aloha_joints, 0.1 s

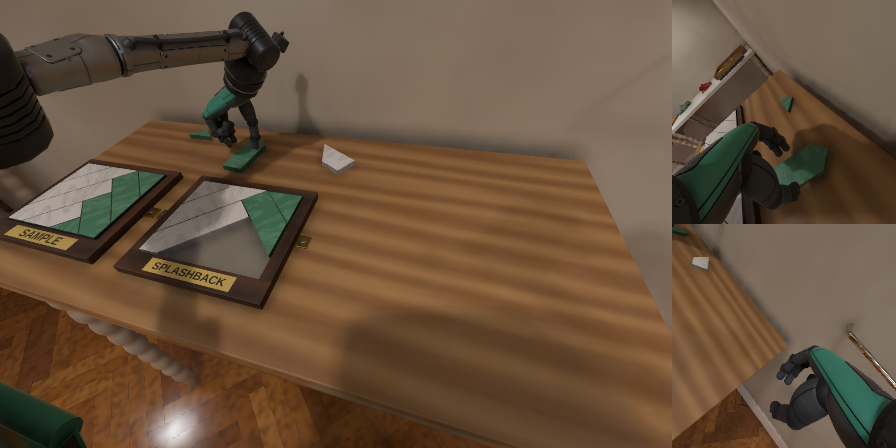R joints 88 82 -49 111 93 -79 9, 499 -335 175, 0 0 -100, 94 35 0, 32, tips 15 24 124, 24 70 126, 6 71 126, -10 40 66, -22 39 60. L joints 120 39 -119 65 75 -91 108, 647 403 40, 0 0 -100, -9 -100 0, 48, tips 15 -15 124, 24 -78 125, 6 -78 126, -10 -40 66, -22 -39 60. Torso joints 171. Base. Head 17 34. Camera 179 26 353, 64 24 -73, 29 -96 -6
[2.100, 0.684, -2.083, 1.128, 1.302, -1.589, 1.888, 0.50, 0.015, -0.015, 0.124, 0.024, -0.078, 0.125, 0.006, -0.078, 0.126, -0.010, -0.040, 0.066, -0.022, -0.039, 0.060, 1.542, 1.439, -0.857, 1.939, 1.619, -1.375, 0.153, 0.33, 0.015, 0.024, 0.124, 0.024, 0.070, 0.126, 0.006, 0.071, 0.126, -0.010, 0.040, 0.066, -0.022, 0.039, 0.060, 0.171, 0.000, 0.000, 0.000, 0.299, 0.602]

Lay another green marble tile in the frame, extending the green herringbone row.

[2.097, 0.684, -2.083, 1.128, 1.301, -1.586, 1.889, 0.51, 0.015, -0.014, 0.124, 0.024, -0.080, 0.125, 0.006, -0.080, 0.126, -0.010, -0.040, 0.066, -0.021, -0.039, 0.060, 1.542, 1.439, -0.857, 1.939, 1.619, -1.375, 0.153, 0.33, 0.015, 0.023, 0.124, 0.023, 0.070, 0.126, 0.006, 0.071, 0.126, -0.010, 0.040, 0.066, -0.021, 0.039, 0.060, 0.171, 0.000, 0.000, 0.000, 0.298, 0.602]
